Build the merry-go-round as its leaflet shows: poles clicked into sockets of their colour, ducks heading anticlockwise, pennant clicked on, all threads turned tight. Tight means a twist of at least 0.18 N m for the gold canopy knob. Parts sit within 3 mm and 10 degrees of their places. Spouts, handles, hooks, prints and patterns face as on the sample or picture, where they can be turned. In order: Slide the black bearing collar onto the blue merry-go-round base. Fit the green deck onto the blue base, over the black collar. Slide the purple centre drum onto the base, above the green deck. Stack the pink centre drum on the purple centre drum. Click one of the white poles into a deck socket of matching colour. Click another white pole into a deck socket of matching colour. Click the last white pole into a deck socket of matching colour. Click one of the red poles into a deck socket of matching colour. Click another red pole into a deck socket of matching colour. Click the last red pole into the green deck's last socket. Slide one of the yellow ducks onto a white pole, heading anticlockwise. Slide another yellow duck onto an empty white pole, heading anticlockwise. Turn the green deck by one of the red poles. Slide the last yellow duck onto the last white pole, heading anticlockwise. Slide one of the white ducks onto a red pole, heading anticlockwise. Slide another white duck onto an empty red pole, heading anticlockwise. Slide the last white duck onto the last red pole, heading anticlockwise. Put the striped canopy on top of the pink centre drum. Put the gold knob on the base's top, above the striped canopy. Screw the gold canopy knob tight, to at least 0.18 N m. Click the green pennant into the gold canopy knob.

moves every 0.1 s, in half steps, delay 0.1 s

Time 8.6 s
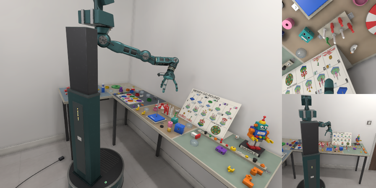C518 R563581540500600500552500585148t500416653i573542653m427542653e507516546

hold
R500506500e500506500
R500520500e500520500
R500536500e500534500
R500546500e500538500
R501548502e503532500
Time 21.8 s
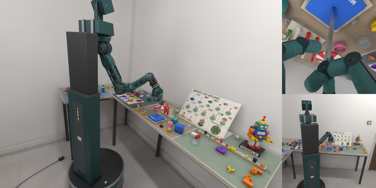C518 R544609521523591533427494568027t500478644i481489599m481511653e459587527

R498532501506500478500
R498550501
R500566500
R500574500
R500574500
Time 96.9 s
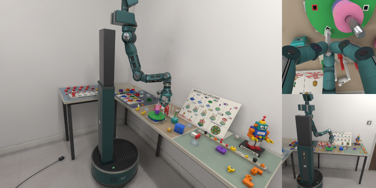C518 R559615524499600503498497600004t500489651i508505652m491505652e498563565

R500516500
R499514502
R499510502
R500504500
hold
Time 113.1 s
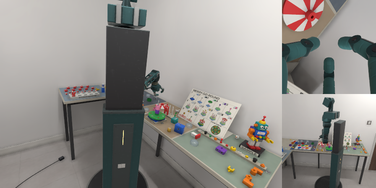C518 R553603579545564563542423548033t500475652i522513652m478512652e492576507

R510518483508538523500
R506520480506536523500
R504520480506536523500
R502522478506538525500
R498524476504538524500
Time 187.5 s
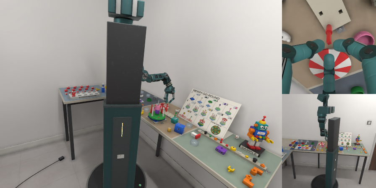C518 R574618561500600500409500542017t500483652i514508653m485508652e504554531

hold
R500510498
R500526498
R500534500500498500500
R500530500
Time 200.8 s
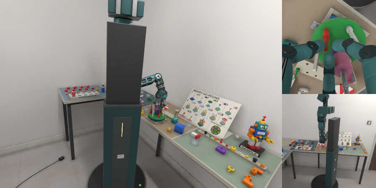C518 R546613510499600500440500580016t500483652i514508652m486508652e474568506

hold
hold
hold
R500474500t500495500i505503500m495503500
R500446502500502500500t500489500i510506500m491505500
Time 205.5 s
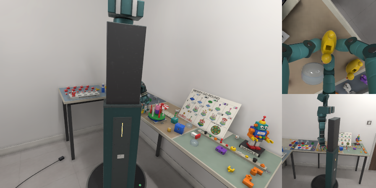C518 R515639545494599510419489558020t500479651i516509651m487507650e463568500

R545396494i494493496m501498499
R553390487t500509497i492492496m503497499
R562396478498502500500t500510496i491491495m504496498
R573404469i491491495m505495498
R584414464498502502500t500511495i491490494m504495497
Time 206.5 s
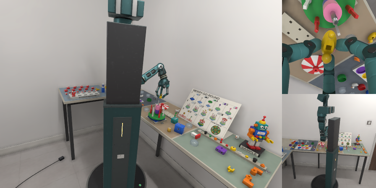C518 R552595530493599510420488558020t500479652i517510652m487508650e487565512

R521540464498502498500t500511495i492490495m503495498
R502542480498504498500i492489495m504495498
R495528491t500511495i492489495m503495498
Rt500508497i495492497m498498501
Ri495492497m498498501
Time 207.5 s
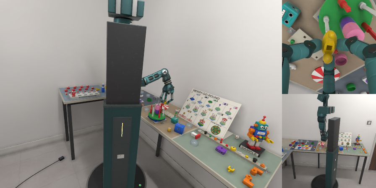C518 R559605521495600507420492560021t500480651i517510652m486508651e487565510

R499534506494500495500i494491496m500496499
R500528502i493491496m500496499
R500520500t501509496i493491496m500496499
R500514498t501509496i493491496m500496500
R500510498t501509496i493491496m500496500
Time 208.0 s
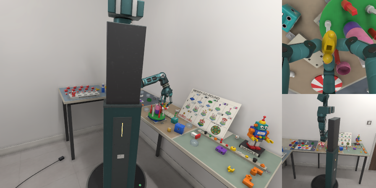C518 R559613522498600502420497560021t500480651i517510652m486508650e484566510

Rt501509496i493491496m500496500
Rt501509496i493491496m500496499
R500500500t501509496i493491496m500496499
Rt501509496i493491496m500496499
R500504500t501509496i493491496m500496499
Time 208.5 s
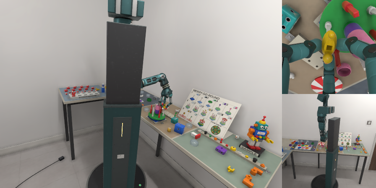C518 R559614522498600502420497560021t500480651i517510652m486508651e484566510

R500520500t501509496i493491496m500496499
R500538500t501509496i493491496m500496499
R498552500t501509496i493491496m500496499
R500558500t501509496i493491496m500496499
R500550502t501510496i493490496m500496499
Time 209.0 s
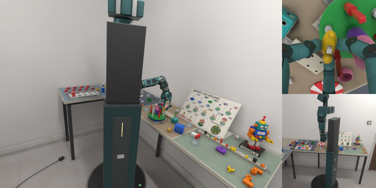C518 R559622522498600502420497560021t500480651i517510652m486508650e483566510

R500532502t501511495i491489495m502495498
R500516502t501511495i490489494m502494498
Rt501511495i491489494m502494498
Rt501510495i491489494m502495498
Rt501510495i491489494m502495498
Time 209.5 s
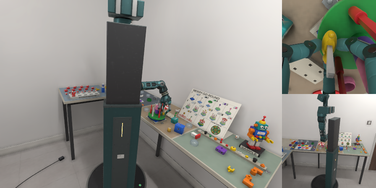C518 R559629522498600502420497560020t500480651i517510652m486508650e484566510

R498500500500502500500t501510495i491489494m501495498
R499500494498514500500t501510495i491489494m501495498
R497500488498528500500t501510496i492489495m501495499
R496500482500540500500t501510496i492489495m501495499
R492500477500550500500t501510496i492489495m501495499
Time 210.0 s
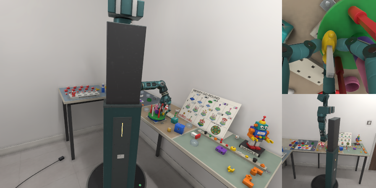C518 R558629521498600502426497568020t500480651i517510652m486508650e484566510

R490500477498554500500t501511495i491488494m501495499
R490500479500554500500t501511495i491488494m501495499
R488500481500552500500t501511495i491488494m501495498
R486498481498550500500t501510495i491489494m501495498
R487498485498542500500t501510495i491489494m501495498
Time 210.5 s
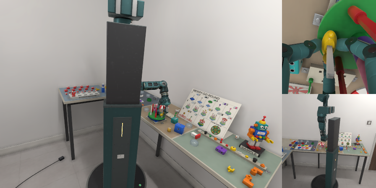C518 R555629515500600503471497596020t500480651i517510652m486508650e487565510

R491500491500532500500t501511495i491489494m501495499
R494500495500516500500t501510495i491489494m501495499
Rt501510496i491489494m501495499
Rt501510496i491489495m501494499
R500500500500500502500t501510496i491489495m501494499
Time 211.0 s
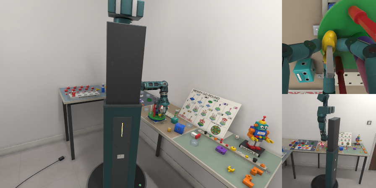C518 R553629513501600503490497599020t500480651i517510652m486508650e488565510

Rt501511495i491489494m501494498
Rt501508497i493492496m501496499
Rt500503499i498497499m500499500
R500502502t500499500i501500500m499500500
Rt500499500i501501500m499501500
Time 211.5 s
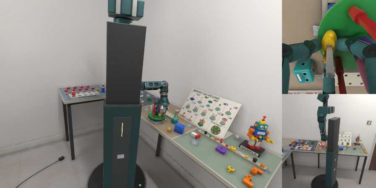C518 R553629513500600503490497599021t500479652i518510652m486508650e488565510

Rt500498500i501501500m498501500
Rt500498500i502501500m497502500
Rt500494500i505503500m493504501
Rt500491500i510506500m490506501
R500500500i511506500m490506502
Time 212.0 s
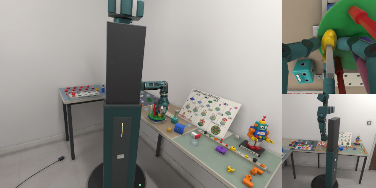C518 R553630513500600503490497599028t500476652i520512652m483510651e488565510

Ri510506500
hold
Rm498501500
hold
Ri499500500
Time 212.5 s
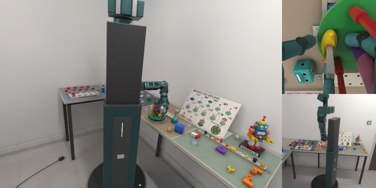C518 R553630513500600503490497599050t500468652i532519652m473516652e488565510

hold
Ri498499500
Ri497498500
Ri497498500
Ri497498500
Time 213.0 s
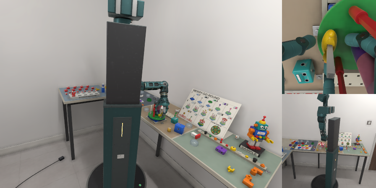C518 R553630513500600503490497599050t500468652i531518652m472516652e488565510

hold
Ri498499500
hold
R500498500
R500476500
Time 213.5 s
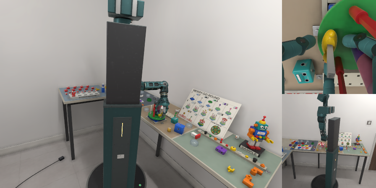C518 R553630513500600503490497599047t500468652i528516652m472516652e488565510

R500450500
R500418500
R504394500500496500500
R515394507500484500500
R529410517500470500500
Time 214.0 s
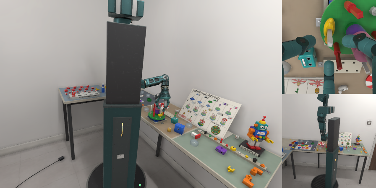C518 R554613513501600503489497599047t500468652i527516652m472516652e489564510

R528440549500464502500i501500500
R514472584500466502500
R483506601500474500500
R454534602500482500500
R439548595500484500500
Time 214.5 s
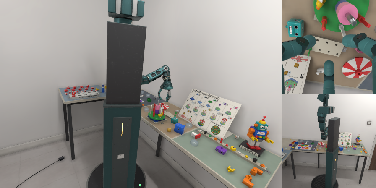C518 R556601532500600502460498592047t500468652i528516652m472516652e492563518

R440552585500484500500
R454544564502486500500
R470530543502490500500
R486516523
R495506508502498500500
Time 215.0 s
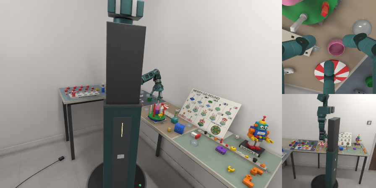C518 R544612549500600502450498586048t500468652i528516652m472516652e486564520

hold
hold
hold
B503500506
B508500517
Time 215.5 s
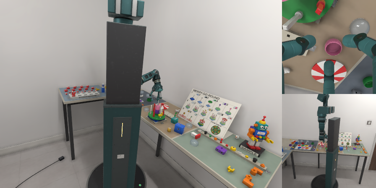C518 R543612550500600503449498586048t500468652i528516652m472516652e485564520

B514500531
B520501544
R495500505 B525501555
B529502562
B532502569
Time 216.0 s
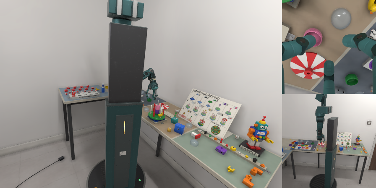C518 R530612570499600503437497577048t500468652i528516652m472516652e475564534

B534502573
B535502574
B535503575
B533502572
B530502565
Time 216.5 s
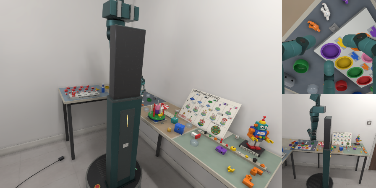C518 R497613601498600502417498556048t500468652i528516652m472516652e455564551

B527502557
B523501549
B518501537
B512501525
B506501512
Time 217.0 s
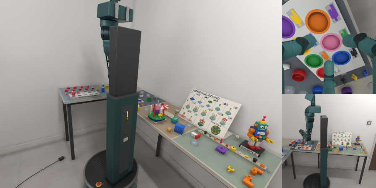C518 R470612616498600502408498540048t500468652i528516652m472516652e440564558

R504500498 B505501501
B513501495
B525500490
B538500484
B548500481
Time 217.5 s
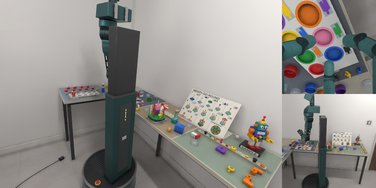C518 R467612619498600502408497540048t500468652i528516652m472516652e436564562

R494502508 B556499479
B561499476
B564499476
B564499476
B562498476
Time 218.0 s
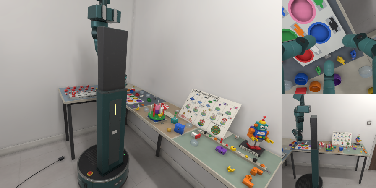C518 R452612640498600502412497547048t500468652i528516652m472516652e418564584

B557499478
B551499482
B542499485
B531499488
B519499494
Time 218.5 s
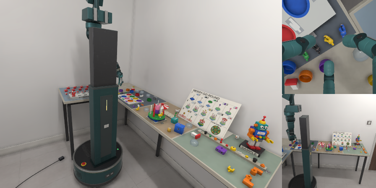C518 R439613660499600502415498553048t500468652i528516652m472516652e401564607

hold
hold
hold
hold
hold
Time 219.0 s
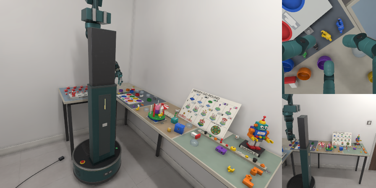C518 R438612663498600502416497554048t500468652i528516652m472516652e399564611

R495500504500498500500 B500500500
R486498510500490500500
R474496515500478500500
R459494524500464500500
R447492533500454500500
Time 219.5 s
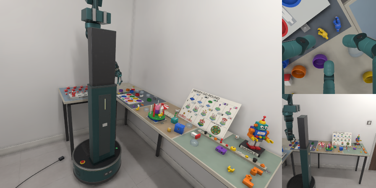C518 R434612665498600502410498544048t500468652i528516652m472516652e397564611

R437492541502446501500
R433492543501444503500
R433492541501444503500
R433490541502444504500
R433490541502444504500
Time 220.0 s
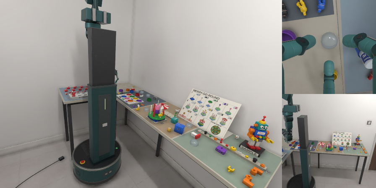C518 R418610675497600501400497500048t500468652i528516652m472516652e393564611

R432490542502446504500
R428492540500446504500
R426494539500446504500
R425494541501448503500
R425496538501448503500
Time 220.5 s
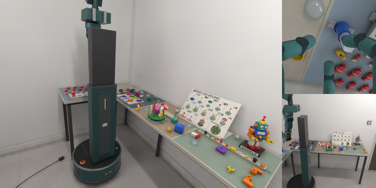C518 R399607686494600498414494450048t500468652i528516652m472516652e389563614

R423500537500448504500
R422508534500450504500
R423522530500450504500
R424538524498450503500
R432556512499452502500
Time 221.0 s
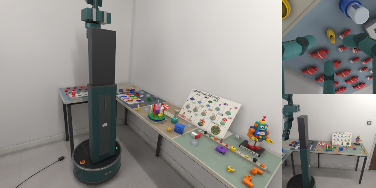C518 R378609696493600494448491415048t500468652i528516652m472516652e383561620

R443570500501454503500
R461578487501458503500
R475576480502464501500
R488562478502472501500
R496542483500482500500
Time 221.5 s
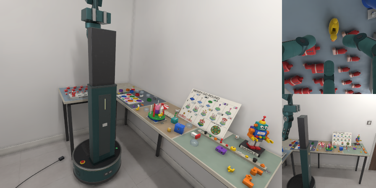C518 R364628695496599490487490401048t500468652i528516652m472516652e381561620

R501520491500492500500
R499506497
hold
hold
R507512493499504502500
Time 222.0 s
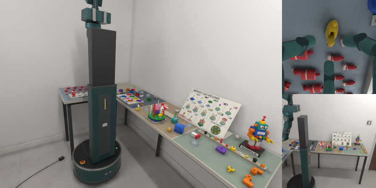C518 R363633693496599490495490401048t500468652i528516652m472516652e381561619

R513526487499506502500
R509538489
R502542497
R500534500
R500524500
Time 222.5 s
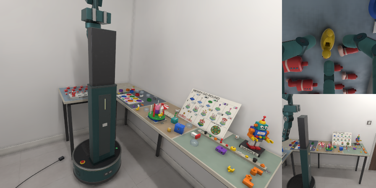C518 R365642691495599489493489401048t500468652i528516652m472516652e381561619

R499512502
hold
R501502498t500498501
hold
Rt500501501i498499500m502499500
